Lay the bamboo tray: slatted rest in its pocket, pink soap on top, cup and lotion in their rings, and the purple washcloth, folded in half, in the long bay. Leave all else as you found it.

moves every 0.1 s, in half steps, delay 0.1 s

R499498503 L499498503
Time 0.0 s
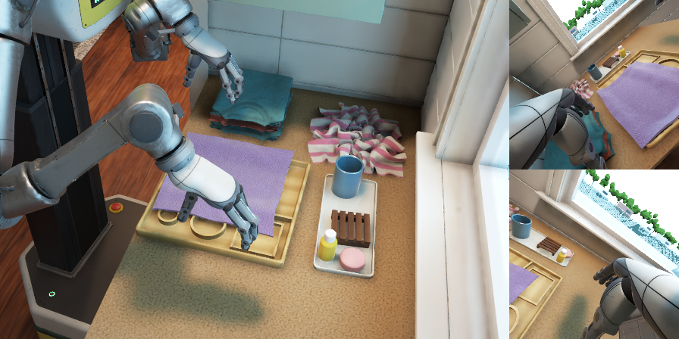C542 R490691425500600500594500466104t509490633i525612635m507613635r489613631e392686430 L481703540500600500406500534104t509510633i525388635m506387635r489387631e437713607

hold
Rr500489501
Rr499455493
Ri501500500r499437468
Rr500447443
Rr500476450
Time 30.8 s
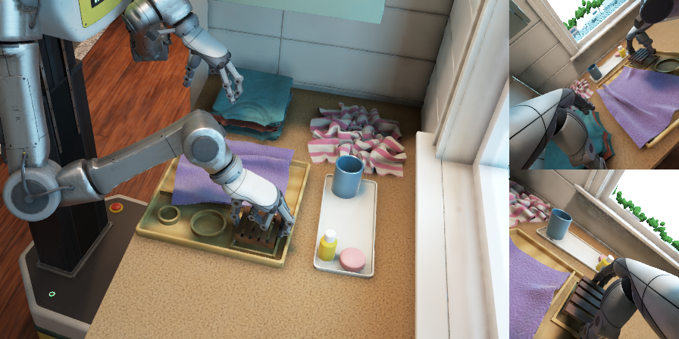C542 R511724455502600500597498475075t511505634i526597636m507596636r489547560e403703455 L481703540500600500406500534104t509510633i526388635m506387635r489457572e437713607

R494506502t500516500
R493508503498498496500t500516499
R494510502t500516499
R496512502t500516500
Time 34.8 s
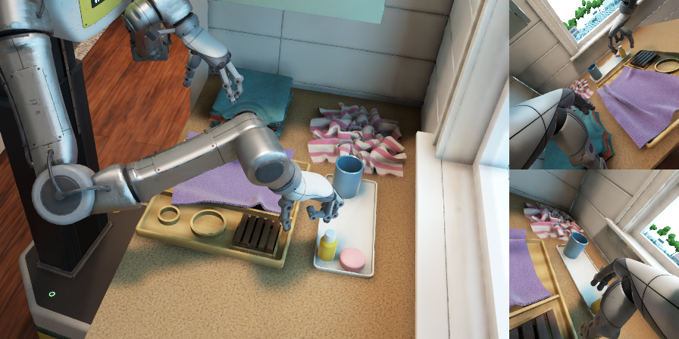C542 R536716451501600500591499541068t512509634i526593635m507593635r489543572e428684434 L481703540500600500406500534104t509510633i526388635m506387635r489457572e437713607

R548498484502462499500
R547498482500462500500
R546496480500462500500
R545496479500462500500
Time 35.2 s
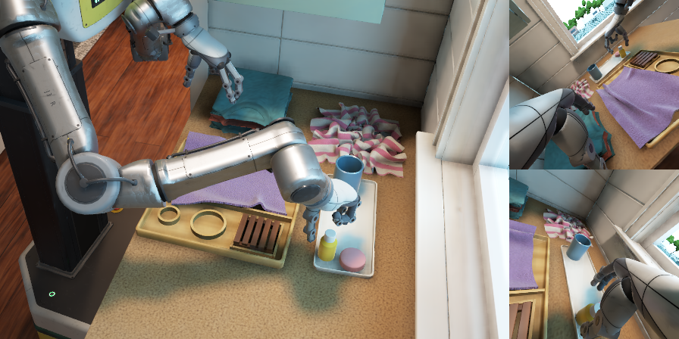C542 R544716448501600500579499562068t512509634i526593635m507593635r489543572e438676432 L481703540500600500406500534104t509510633i526388635m506387635r489457572e437713607

R544496477500464500500
R543496477500464500500
R541498478497464499500
R534502483497470499500
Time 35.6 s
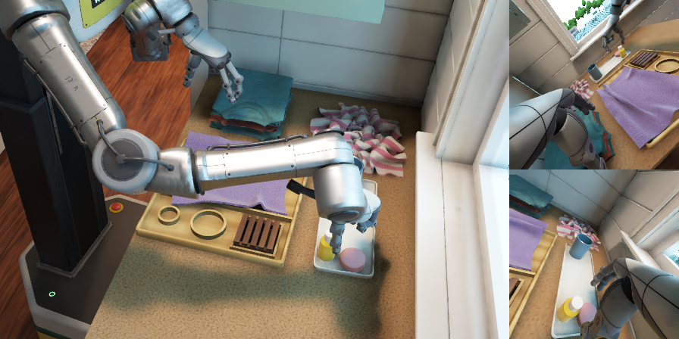C542 R555716442500600501557499582068t512509634i526593635m507593635r489543572e458662436 L481703540500600500406500534104t509510633i526388635m506387635r489457572e437713607

R520510491498482501500
R507512497498492501500
R502508499
hold
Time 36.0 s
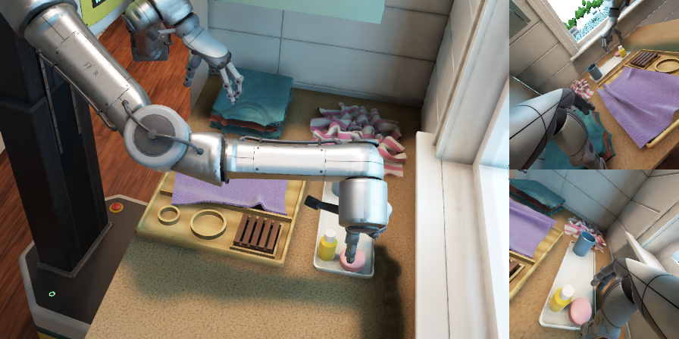C542 R558719440500600501549500587068t512509634i526593635m507593635r489543572e466657440 L481703540500600500406500534104t509510633i526388635m506387635r489457572e437713607

hold
hold
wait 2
R495496504
hold
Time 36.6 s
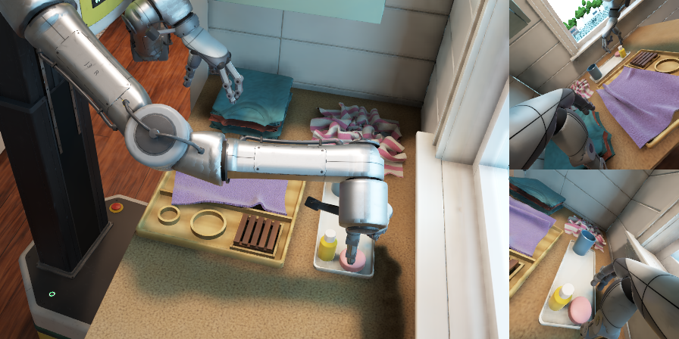C542 R558719440500600500549500587068t512509634i526593635m507593635r489543572e466657440 L481703540500600500406500534104t509510633i526388635m506387635r489457572e437713607

hold
hold
R500510504t500501500
R500524504t500506500i500498500m500498500r500500499
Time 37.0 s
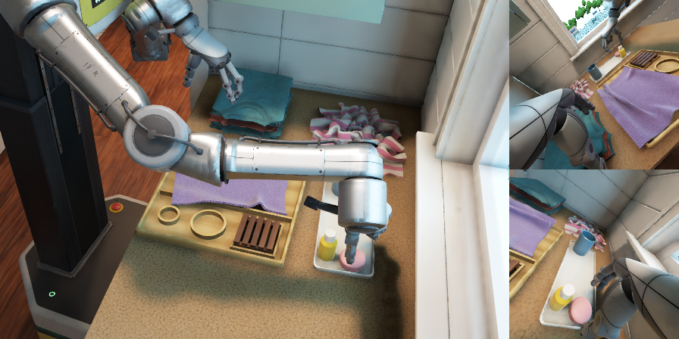C542 R558720440500600500550500587068t512509634i526593635m507593635r489543572e466657440 L481703540500600500406500534104t509510633i526388635m506387635r489457572e437713607

R498532505t500502500i500499500m500499500
R497532503t500503500i500498500m500498500
R497530503t500498500m500499500
R498524505t500501500m500498500r500500501
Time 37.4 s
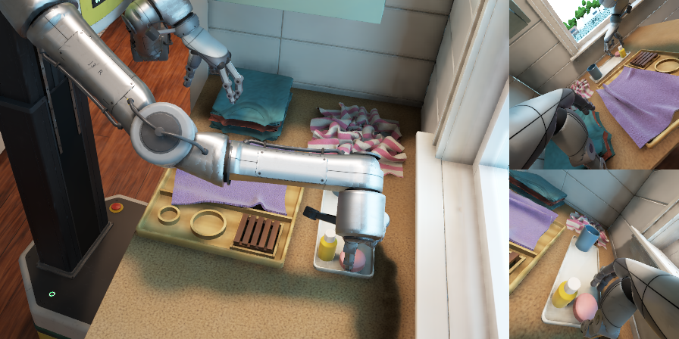C542 R558726441500600500550500587063t512512634i526592635m507592635r489543571e467658443 L481703540500600500406500534104t509510633i526388635m506387635r489457572e437713607

R503510512t500502500i500496500m500496500
R506500519t500505500i500498500m500498500r500500499
R507500521t500501500r500500499
R503504516t500501500i500499500m500499500r500501500
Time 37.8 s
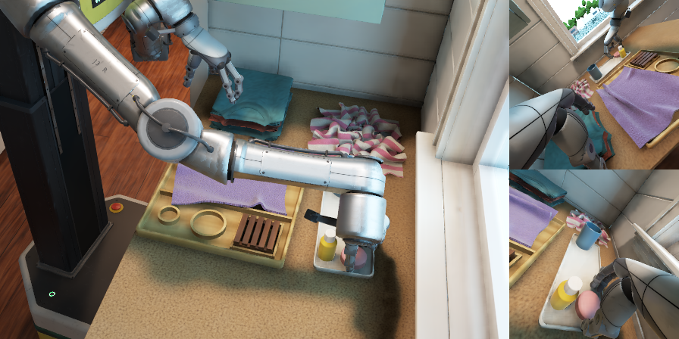C542 R559729443500600500549500587058t513515634i526589635m507589635r489543571e470658446 L481703540500600500406500534104t509510633i526388635m506387635r489457572e437713607

Rt500499500r500500501
R497502503
Rt500501500i500498500m500498500
Rt501505500i500495500m500495500
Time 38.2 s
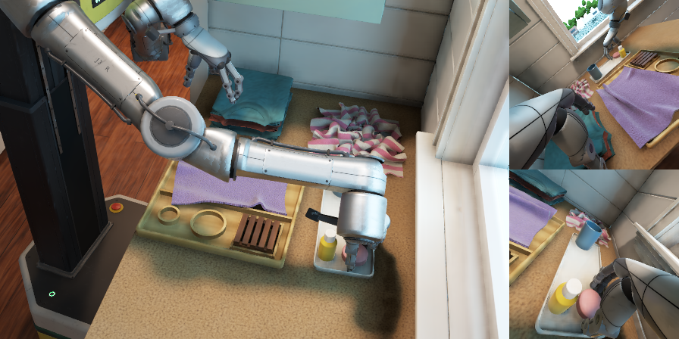C542 R560730444500600500549500587057t513514634i526588636m507587635r489543572e471658448 L481703540500600500406500534104t509510633i526388635m506387635r489457572e437713607

Ri500495500m500495500
Rt501504500i500495500m500495500
Rt501504500i500495500m500495500
Rt500499500i500499500m500495500
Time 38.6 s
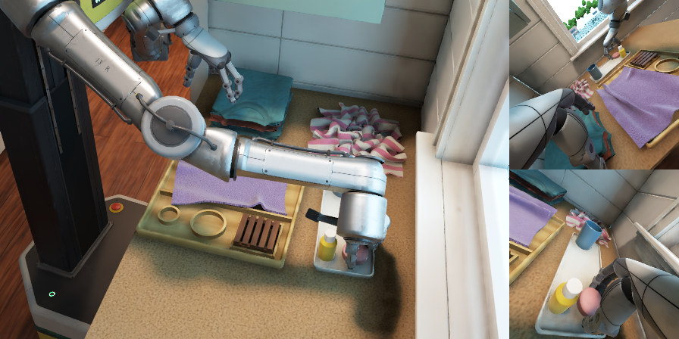C542 R560730444500600500549500587047t513518634i526582636m507581636r489543572e471658448 L481703540500600500406500534104t509510633i526388635m506387635r489457572e437713607

Ri500499500m500499500
Rt500506499i500497499m500498499r500500499
Rt501513498i499494499m500497498r500500497
Rt501516498i499493499m500494498
Rt501515498r500500497
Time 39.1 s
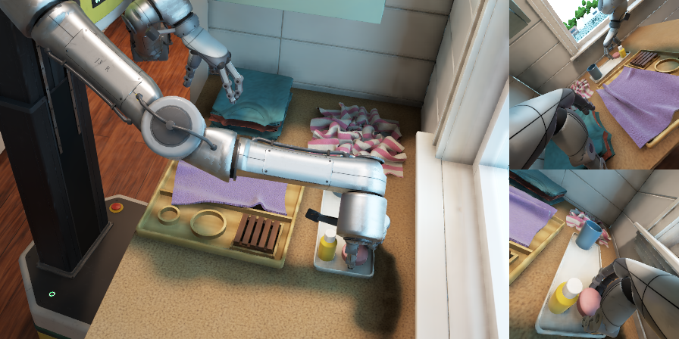C542 R560730444500600500550500587045t513519634i526581635m507580635r489543569e471658448 L481703540500600500406500534104t509510633i526388635m506387635r489457572e437713607

Rt501514498i499492499m500493499r500500497
Rt501514498r500500497
Rt501514498r500500497
Rt501514498r500501497
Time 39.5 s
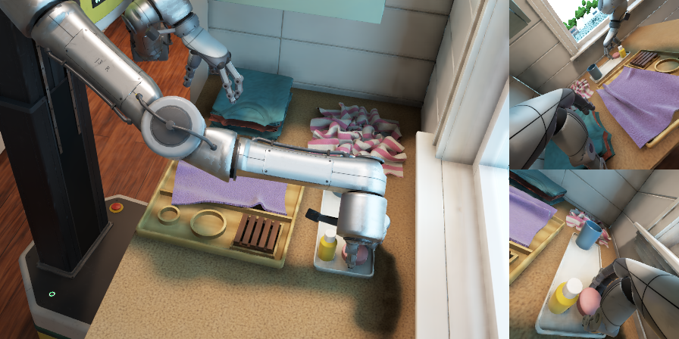C542 R560730444500600500550500587044t514520634i526581635m507580635r489543566e471658448 L481703540500600500406500534104t509510633i526388635m506387635r489457572e437713607

Rt501514498r500501497
R497492503t501514498r500501497
R497474503t501514498
R494450502t501514498r500501498
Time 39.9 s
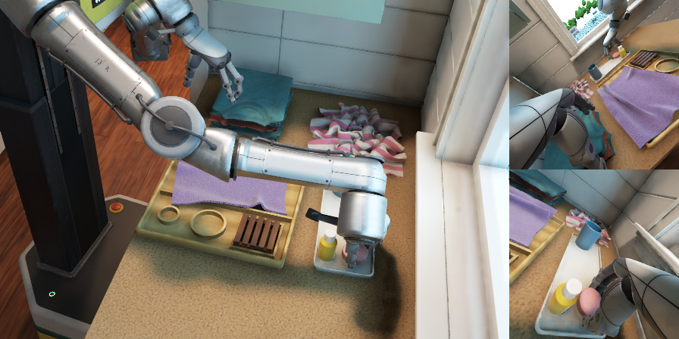C542 R560729444500600500550500587044t513519634i526581635m507579635r489545562e471658448 L481703540500600500406500534104t509510633i526388635m506387635r489457572e437713607

R493426503t501514498
R489412505t500514498m500494498r500502499
R484408509t500515498
R475410513502498499500t500515498
